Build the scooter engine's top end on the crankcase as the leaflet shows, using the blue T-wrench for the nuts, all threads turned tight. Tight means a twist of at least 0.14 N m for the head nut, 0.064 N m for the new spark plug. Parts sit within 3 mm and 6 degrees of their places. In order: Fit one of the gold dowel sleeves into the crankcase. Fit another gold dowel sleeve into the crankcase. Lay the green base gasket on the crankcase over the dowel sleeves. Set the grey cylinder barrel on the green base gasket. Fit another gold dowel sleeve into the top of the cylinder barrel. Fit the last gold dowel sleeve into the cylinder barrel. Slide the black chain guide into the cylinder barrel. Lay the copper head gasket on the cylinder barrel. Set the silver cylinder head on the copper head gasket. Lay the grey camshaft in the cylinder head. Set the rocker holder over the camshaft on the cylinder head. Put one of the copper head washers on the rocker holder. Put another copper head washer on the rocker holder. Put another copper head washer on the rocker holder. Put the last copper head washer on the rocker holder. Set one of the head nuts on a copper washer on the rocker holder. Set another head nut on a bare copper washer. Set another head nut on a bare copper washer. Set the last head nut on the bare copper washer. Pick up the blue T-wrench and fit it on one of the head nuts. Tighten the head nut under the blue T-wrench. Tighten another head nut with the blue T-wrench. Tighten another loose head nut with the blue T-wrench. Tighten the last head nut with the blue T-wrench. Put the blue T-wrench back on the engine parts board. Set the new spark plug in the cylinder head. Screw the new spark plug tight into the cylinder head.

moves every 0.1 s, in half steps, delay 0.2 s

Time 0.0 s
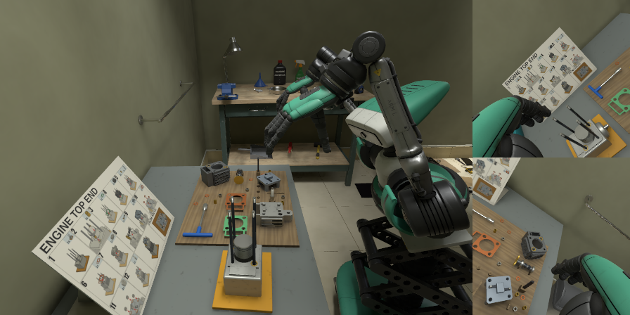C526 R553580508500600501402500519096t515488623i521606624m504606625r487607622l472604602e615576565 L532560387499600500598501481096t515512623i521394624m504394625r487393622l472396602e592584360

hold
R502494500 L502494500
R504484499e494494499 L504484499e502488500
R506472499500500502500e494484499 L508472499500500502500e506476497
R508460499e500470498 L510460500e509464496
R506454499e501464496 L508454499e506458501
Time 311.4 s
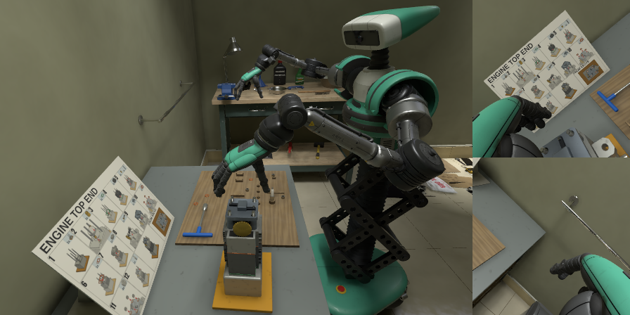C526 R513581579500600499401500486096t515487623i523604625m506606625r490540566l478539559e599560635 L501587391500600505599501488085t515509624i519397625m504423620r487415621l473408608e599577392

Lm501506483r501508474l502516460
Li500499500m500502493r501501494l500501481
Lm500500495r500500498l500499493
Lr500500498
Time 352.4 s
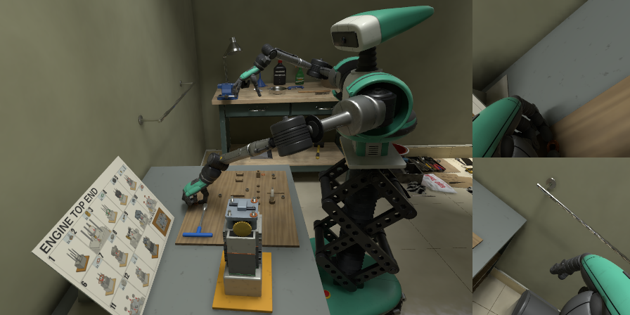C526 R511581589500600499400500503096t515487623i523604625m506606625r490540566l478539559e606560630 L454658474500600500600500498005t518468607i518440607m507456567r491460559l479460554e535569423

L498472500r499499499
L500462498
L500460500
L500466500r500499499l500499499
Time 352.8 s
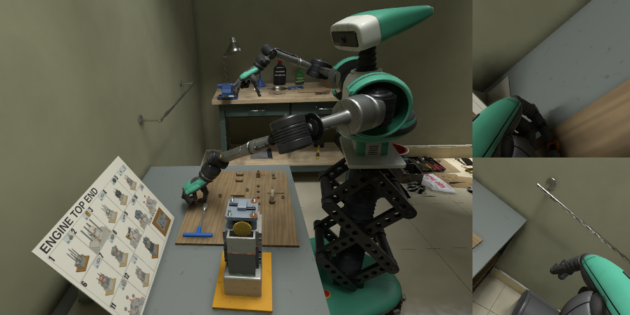C526 R511581589500600499400500503096t515487623i523604625m506606625r490540566l478539559e606560630 L454654474501600500600499498005t518468607i518440607m507455563r490459557l478459551e535566422

L500480500
hold
hold
hold
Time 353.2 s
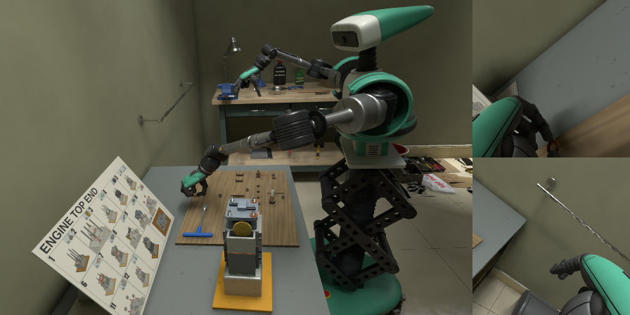C526 R511581589500600499400500503096t515487623i523604625m506606625r490540566l478539559e606560630 L454649474500600500600500498005t518468607i518440607m507455563r490458556l478458551e535564420

L500480500
L500456500
L500428500e506464487
L500408500e507458484
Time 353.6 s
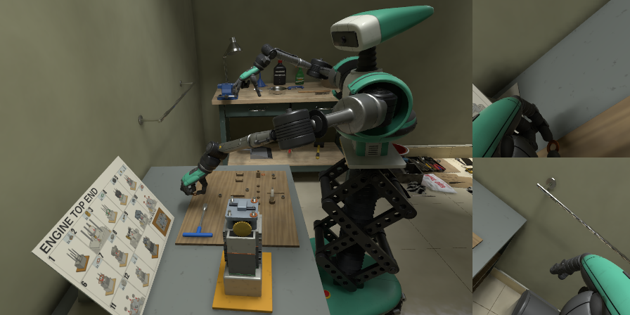C526 R511581589500600499400500503096t515487623i523604625m506606625r490540566l478539559e606560630 L454646474500600500600500498005t518468607i518440607m507455563r490458556l478458551e536563420

L500396500500500498500e511454484
L500394500
L498390500
L498392500
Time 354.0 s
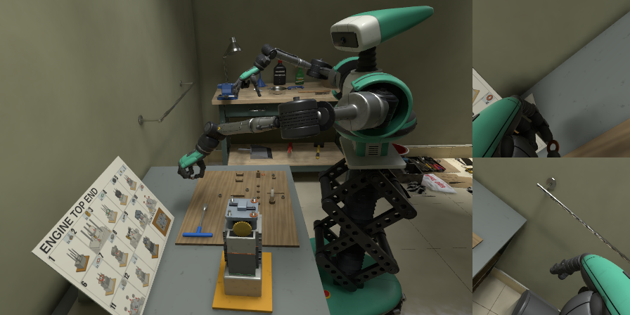C526 R511581589500600499400500503096t515487623i523604625m506606625r490540566l478539559e606560630 L454623474500600500600500498005t518468607i518440607m507455563r490458556l478458551e538553415

Re500498500 L498392498e509462496
L503394493e511460496
L514410469e523474473
L528432442500502498500e537488450
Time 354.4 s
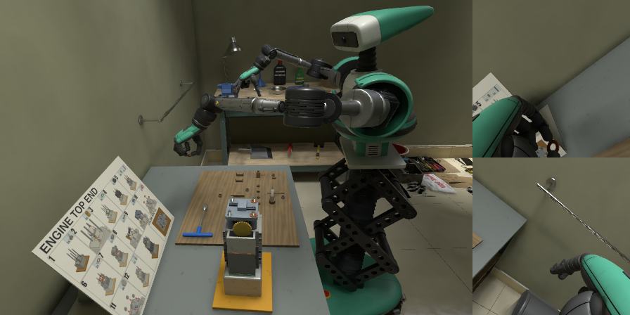C526 R511582589500600499400500503096t515487623i523604625m506606625r490540566l478539559e606560630 L454600474501600500600499498005t518468607i518440607m507455563r490458556l478458551e541545414

L537462418e550500433
L545486404500502498500e559516426
L546498402500504498500e565524426
L546502402e567526434
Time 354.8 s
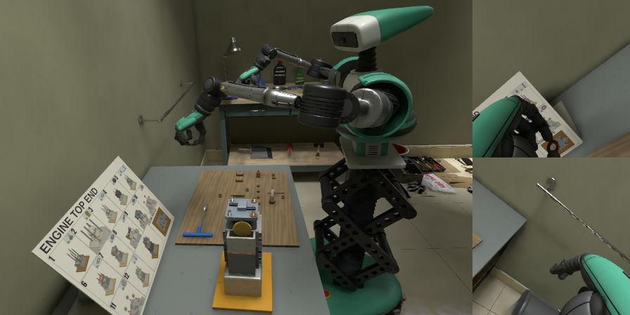C526 R511581589500600499400500503096t515487623i523604625m506606625r490540566l478539559e606559630 L462590457501600500600499497005t518468607i518440607m507455563r490458556l478458551e551545401

L547502404500502498500
L547500404500504498500
L546500402
L544500402500502498500
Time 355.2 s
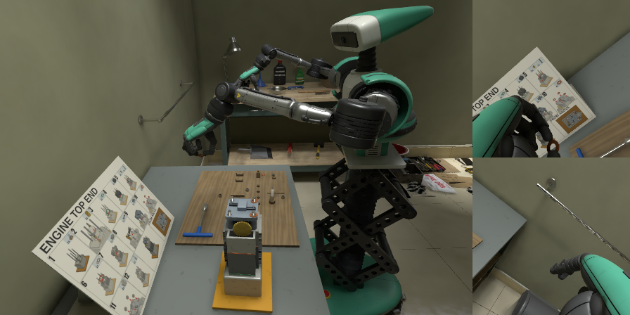C526 R511581589500600499400500503096t515487623i523604625m506606625r490540566l478539559e606559630 L472590436501600499600499494005t518468607i518440607m507455563r490458556l478458551e566552387

L545500404502502498500
L545500404502504498500
L547500404500504498500
L547498404
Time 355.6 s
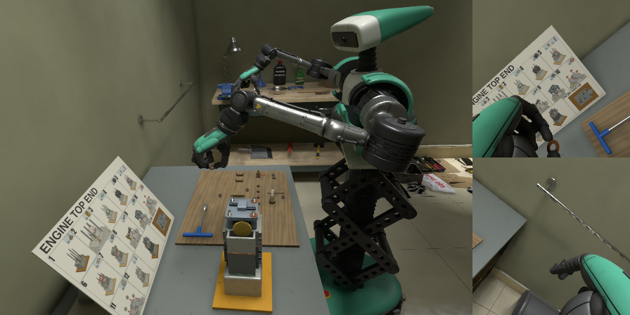C526 R511581589500600499400500503096t515487623i523604625m506606625r490540566l478539559e606559630 L482590415502600500600498493005t518468607i518440607m507455563r490458556l478458551e582560380

L543500406500502498500e551536492
L539504415e542534496
L526518444500502498500
L513530473
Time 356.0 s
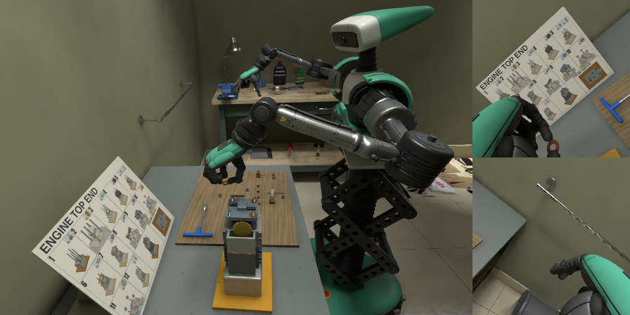C526 R511581589500600499400500503096t515487623i523604625m506606625r490540566l478539559e606559630 L490590397502600500600498491005t518468607i518440607m507455563r490458556l478458551e591566378

L505524493t499496497i501505497r500499500
L500508500498500500500t499498498i501503499
Lt499499498m500500501r500500501l501501501
Lm500501502r500501502l501501502
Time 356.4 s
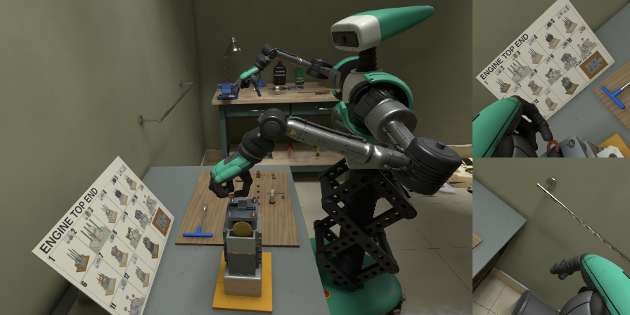C526 R511581589500600499400500503096t515487623i523604625m506606625r490540566l478539559e606559630 L493595391503600499599497490005t517468607i518440608m507455563r490457556l478458551e596570378

L500500502
L502502510500500502500m500500502
L505504517501500504500
L506506521501500504500
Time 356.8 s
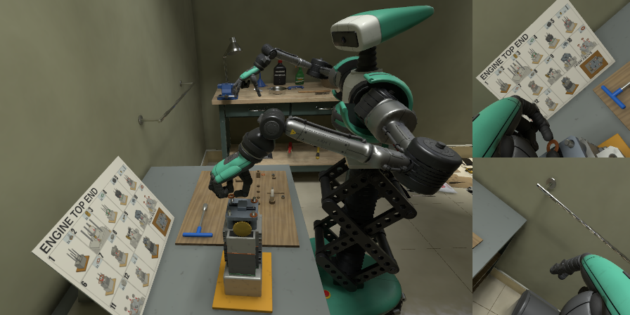C526 R511581589500600499400500503096t515487623i523604625m506606625r490540566l478539559e606559630 L493595392502600499599498490005t517468606i519440608m507456565r490458558l479459552e596570378

L506504519503500504500
L502502512
L501502504500500502500
L498504500
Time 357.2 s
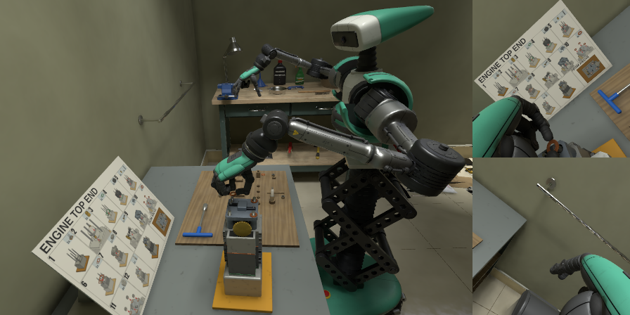C526 R511581589500600499400500503096t515487623i523604625m506606625r490540566l478539559e606559630 L494596396500600500600500490005t517468606i519440608m507455566r490458558l479459552e598571378

L497506496
L497506496
L497506496
hold
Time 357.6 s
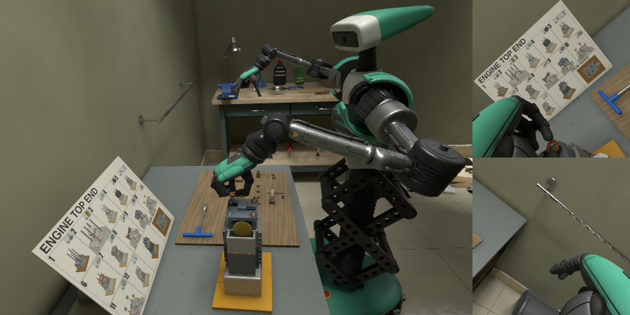C526 R511581589500600499400500503096t515487623i523604625m506606625r490540566l478539559e606559630 L493597396499600500600501490005t517468606i519440608m507455566r490458558l479459552e598571378

hold
L500504500
L502508500
L502510500t500499500i500503498r500500501l500500501
